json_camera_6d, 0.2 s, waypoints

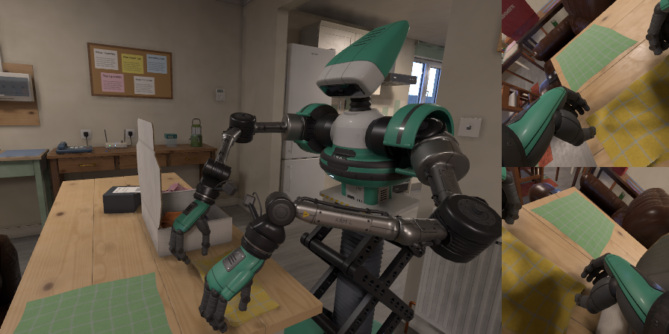R -143 224 710, 13 97 21, -83 23 -51, 33, tips 15 22 124, 21 71 125, 4 70 125, -12 70 122, -28 72 109. L -39 269 524, 7 94 33, 92 -19 33, 33, tips 15 -23 125, 21 -71 125, 4 -71 125, -12 -70 121, -28 -72 110. Base. Camera 1205, 3 -98 -21
{"right": {"position": [-0.143, 0.224, 0.710], "rotation": [0.543, 0.110, -0.832, -0.829, 0.226, -0.511], "gripper": 0.033, "thumb": [0.015, 0.022, 0.124], "index": [0.021, 0.071, 0.125], "middle": [0.004, 0.070, 0.125], "ring": [-0.012, 0.070, 0.122], "little": [-0.028, 0.072, 0.109]}, "left": {"position": [-0.039, 0.269, 0.524], "rotation": [-0.376, -0.287, 0.881, 0.924, -0.186, 0.334], "gripper": 0.033, "thumb": [0.015, -0.023, 0.125], "index": [0.021, -0.071, 0.125], "middle": [0.004, -0.071, 0.125], "ring": [-0.012, -0.070, 0.121], "little": [-0.028, -0.072, 0.110]}, "base": [0.000, 0.000, 0.000]}

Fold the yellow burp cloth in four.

{"right": {"position": [-0.143, 0.218, 0.709], "rotation": [0.544, 0.110, -0.832, -0.829, 0.226, -0.512], "gripper": 0.032, "thumb": [0.015, 0.023, 0.125], "index": [0.021, 0.070, 0.125], "middle": [0.004, 0.070, 0.125], "ring": [-0.012, 0.070, 0.122], "little": [-0.028, 0.072, 0.109]}, "left": {"position": [-0.040, 0.261, 0.523], "rotation": [-0.376, -0.287, 0.881, 0.924, -0.185, 0.334], "gripper": 0.031, "thumb": [0.015, -0.024, 0.124], "index": [0.021, -0.070, 0.126], "middle": [0.004, -0.070, 0.125], "ring": [-0.012, -0.070, 0.121], "little": [-0.028, -0.072, 0.110]}, "base": [0.000, 0.000, 0.000]}
